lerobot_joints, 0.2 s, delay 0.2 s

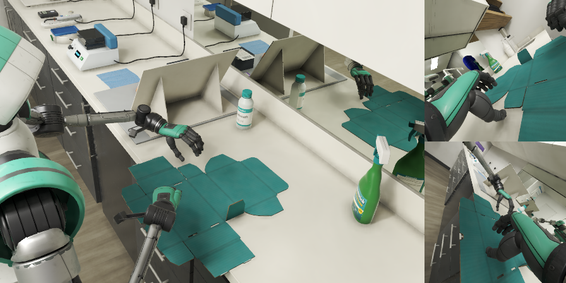R joints 2 36 -28 127 47 -48 -23, 381 -28 60, 27 27 -92, 45 81 37, 43, tips 15 18 124, 21 76 125, 4 76 125, -12 77 122, -28 79 109. L joints 38 36 -34 58 126 -56 -91, 592 189 42, 30 -55 -78, -38 68 -63, 63, tips 15 -8 124, 21 -85 125, 4 -85 125, -12 -86 122, -27 -88 109. Torso joints 360. Base. Camera -33 -843 956, 47 67 -58, 84 -54 5
{"right_j1.pos": 2.1, "right_j2.pos": 36.0, "right_j3.pos": -28.1, "right_j4.pos": 126.6, "right_j5.pos": 47.4, "right_j6.pos": -47.9, "right_j7.pos": -23.0, "right_grip.pos": 45, "right_thumb_x.pos": 15.0, "right_thumb_y.pos": 17.6, "right_thumb_z.pos": 124.4, "right_index_x.pos": 21.0, "right_index_y.pos": 75.6, "right_index_z.pos": 125.3, "right_middle_x.pos": 4.1, "right_middle_y.pos": 76.0, "right_middle_z.pos": 125.0, "right_ring_x.pos": -12.4, "right_ring_y.pos": 77.1, "right_ring_z.pos": 121.7, "right_little_x.pos": -27.9, "right_little_y.pos": 79.1, "right_little_z.pos": 109.3, "left_j1.pos": 38.0, "left_j2.pos": 35.7, "left_j3.pos": -34.3, "left_j4.pos": 57.8, "left_j5.pos": 126.5, "left_j6.pos": -55.6, "left_j7.pos": -91.3, "left_grip.pos": 65, "left_thumb_x.pos": 14.9, "left_thumb_y.pos": -7.8, "left_thumb_z.pos": 124.4, "left_index_x.pos": 21.0, "left_index_y.pos": -85.4, "left_index_z.pos": 125.2, "left_middle_x.pos": 4.1, "left_middle_y.pos": -85.3, "left_middle_z.pos": 125.3, "left_ring_x.pos": -12.4, "left_ring_y.pos": -86.0, "left_ring_z.pos": 121.6, "left_little_x.pos": -27.5, "left_little_y.pos": -88.5, "left_little_z.pos": 108.8, "t1.pos": 360.2, "forward.pos": 0.0, "left.pos": 0.0, "turn_left.pos": 0.0}

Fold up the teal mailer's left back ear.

{"right_j1.pos": -2.8, "right_j2.pos": 36.4, "right_j3.pos": -30.3, "right_j4.pos": 124.6, "right_j5.pos": 44.9, "right_j6.pos": -41.5, "right_j7.pos": -25.7, "right_grip.pos": 45, "right_thumb_x.pos": 15.1, "right_thumb_y.pos": 17.2, "right_thumb_z.pos": 124.4, "right_index_x.pos": 20.9, "right_index_y.pos": 75.8, "right_index_z.pos": 125.3, "right_middle_x.pos": 4.1, "right_middle_y.pos": 76.5, "right_middle_z.pos": 125.5, "right_ring_x.pos": -12.4, "right_ring_y.pos": 77.3, "right_ring_z.pos": 121.7, "right_little_x.pos": -27.8, "right_little_y.pos": 79.0, "right_little_z.pos": 109.3, "left_j1.pos": 37.9, "left_j2.pos": 36.0, "left_j3.pos": -34.5, "left_j4.pos": 58.4, "left_j5.pos": 126.2, "left_j6.pos": -55.1, "left_j7.pos": -90.9, "left_grip.pos": 65, "left_thumb_x.pos": 14.9, "left_thumb_y.pos": -7.8, "left_thumb_z.pos": 124.4, "left_index_x.pos": 21.0, "left_index_y.pos": -86.1, "left_index_z.pos": 125.3, "left_middle_x.pos": 4.1, "left_middle_y.pos": -85.4, "left_middle_z.pos": 125.3, "left_ring_x.pos": -12.4, "left_ring_y.pos": -86.1, "left_ring_z.pos": 121.6, "left_little_x.pos": -27.4, "left_little_y.pos": -88.5, "left_little_z.pos": 108.8, "t1.pos": 360.2, "forward.pos": 0.0, "left.pos": -0.2, "turn_left.pos": 0.0}
